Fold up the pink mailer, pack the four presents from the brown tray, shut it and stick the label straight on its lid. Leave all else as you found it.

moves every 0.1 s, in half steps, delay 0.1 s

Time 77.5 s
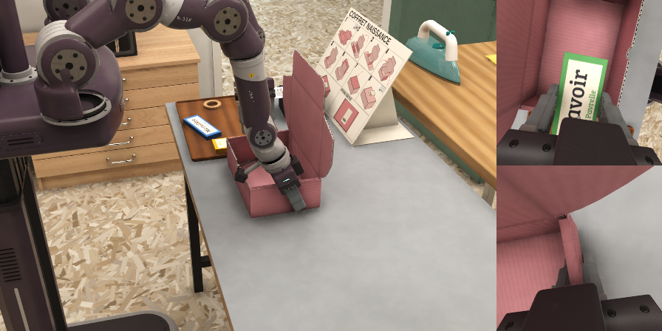C532 R525709539539592509525499403013e483589528 L502684585508594468403500475059e465568604

L531502385
L520500426497500499500
L508500471
hold
hold
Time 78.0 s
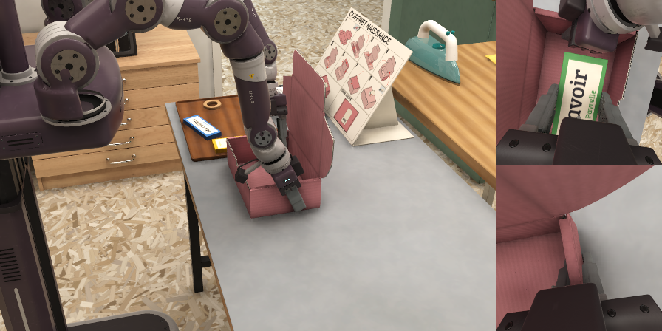C532 R525709539539592509525499403013e483589528 L508685566508594467403500476059e466571588

hold
hold
L500532500
L501566497
L502578490
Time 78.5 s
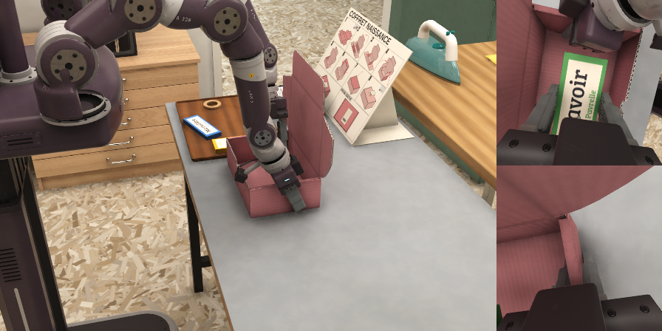C532 R525709539539592509525499403013e483589528 L508690567508594467403500476059e467574589

L506566479
L505558473
L504552476
L501540484
L499528494
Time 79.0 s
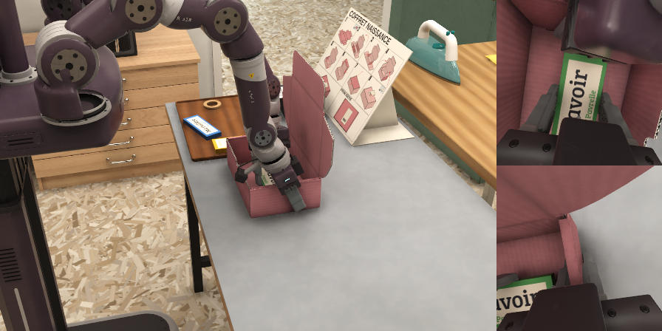C532 R525709539539592509525499403013e483589528 L510706561508594467403500476059e471590585

L500516500
hold
hold
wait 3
L496498502
hold
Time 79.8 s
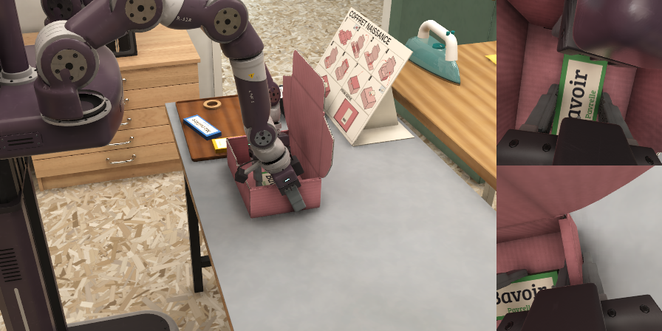C532 R525709539539592509525499403013e483589528 L510710561509594467403500475059e471595584

hold
hold
L498498501500502500513
hold
hold
hold
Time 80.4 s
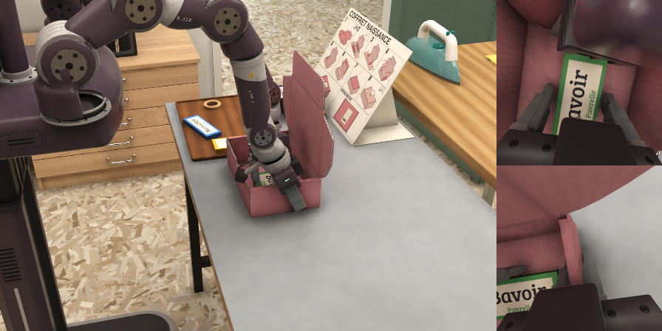C532 R525709539539592509525499403013e483589528 L510710561508594467403500476072e471595585

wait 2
L496470500
L496422500
L498392501
L496394502
L492422511500498500500
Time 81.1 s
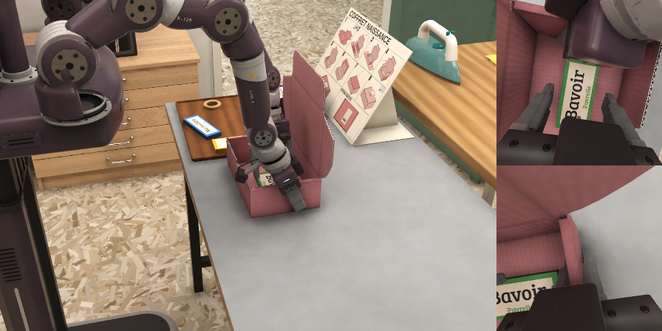C532 R525709539539592509525499403013e483589528 L510696561509594467403501476072e469582585

L491450522
R498498501 L485474547498498501500
L476488578498496501500
L468494604498492501500
L463496616498492501500
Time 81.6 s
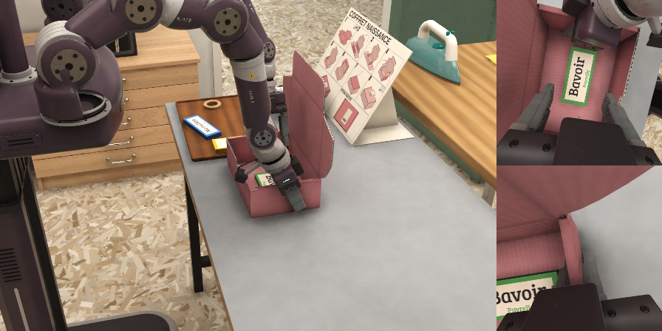C532 R525709539539592509525499403013e483589528 L507685571510594467404501474072e466570592

L461496621500492500500
L461496621500492500500
L461498621500492500500
L460500619500492500500
L451502615500490500500
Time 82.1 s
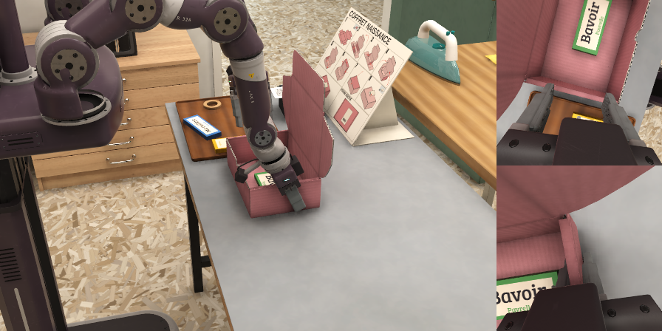C532 R525709539539592509525499403013e483589528 L498684602513593466406501467072e462567614

L436508607500486500500
L421514594500484500500
L409520582497482499500
L400524573497482499500
L397526568497482499500
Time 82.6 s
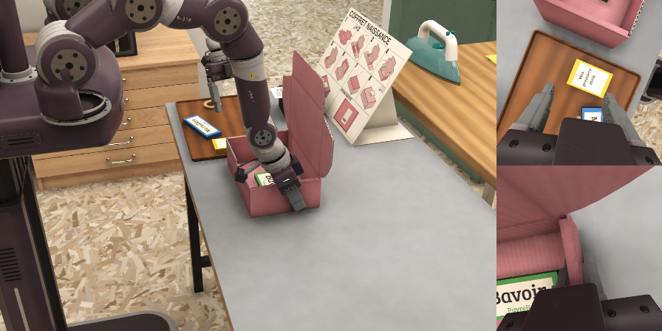C532 R525709539539592509525499403013e483589528 L483686626517592466410501457072e452567636

L408528558500484500500
L432528544500488500500
L459540526501492502500
L479562512501496502500
L490558503
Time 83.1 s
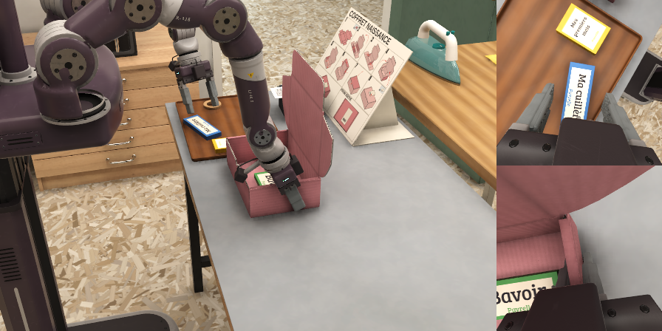C532 R525709539539592509525499403013e483589528 L461695642523591466417500444072e440574652

L496530500
hold
hold
hold
hold
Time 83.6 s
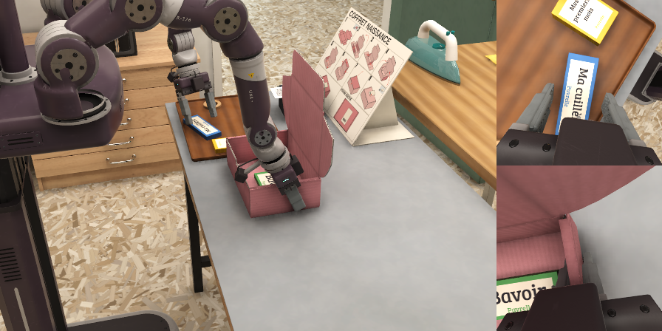C532 R525709539539592509525499403013e483589528 L460703642523591466417500444072e440581654

hold
L500498496
hold
hold
hold
L499506498
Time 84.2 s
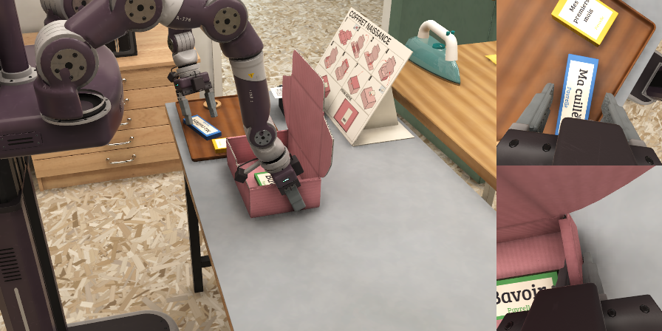C532 R525709539539592509525499403013e483589528 L460703642523591466417500444072e440581653

L500516500
L500520500
L500520500
L499516498
L499512498
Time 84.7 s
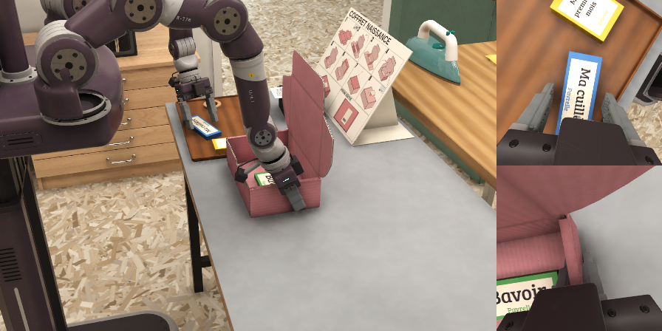C532 R525709539539592509525499403013e483589528 L460707642523591466417500444072e441585654

L498506496
hold
hold
hold
L498498501500498500469
hold
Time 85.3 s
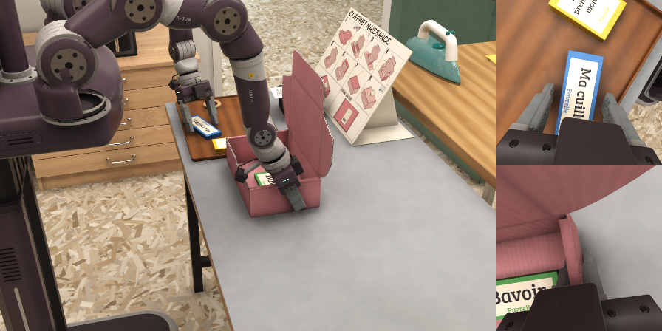C532 R525709539539592509525499403013e483589528 L460709642523591466417500444071e441587654

hold
L499492498
L499464498
L501434497
L506434490500502500500
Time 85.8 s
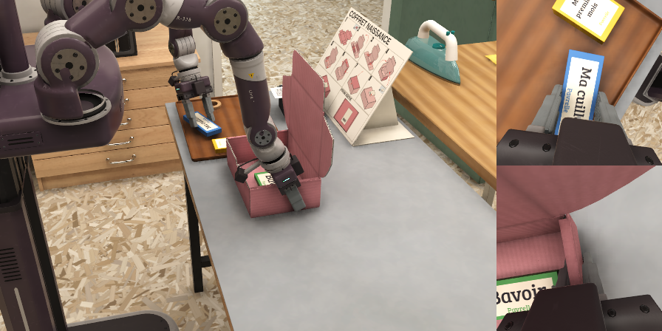C532 R525709540539592509525499403013e483589528 L461704643523591467418500443049e441584654

L518448482500506500500
L542458467500512500500
L566462453500516500500
L582462440498520501500
L593458430499522498500
